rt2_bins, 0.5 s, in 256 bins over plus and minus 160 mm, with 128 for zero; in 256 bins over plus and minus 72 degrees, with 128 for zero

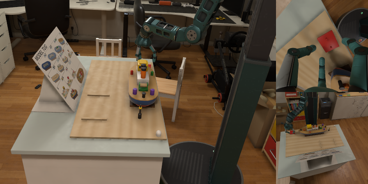R 467 -168 66, -1 -1 -100, -67 74 0, 68, tips 0 -28 153, 60 35 153, -25 14 152. Base. Camera 105 1292 716, 21 -84 -51, -96 -28 6

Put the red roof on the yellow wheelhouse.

0 127 128 116 129 128 127 138 128 128 128 128 128 128 128 128 128 128 128 128
